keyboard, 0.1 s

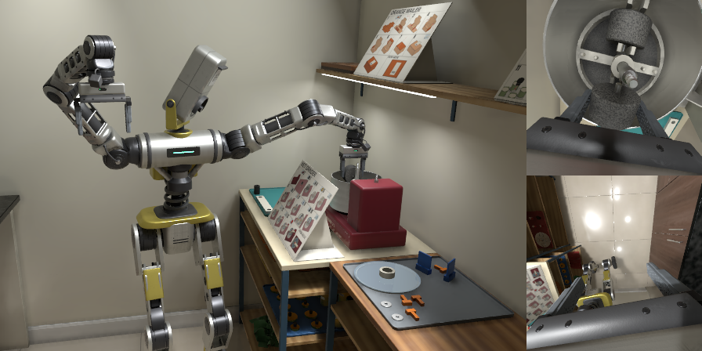R -416 232 1237, 0 100 0, -92 0 -39, 110. L 386 533 1926, 0 100 0, -98 0 -20, 75. Base. Camera 749, 1 27 96, 100 -2 0

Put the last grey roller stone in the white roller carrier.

L> f6 x10
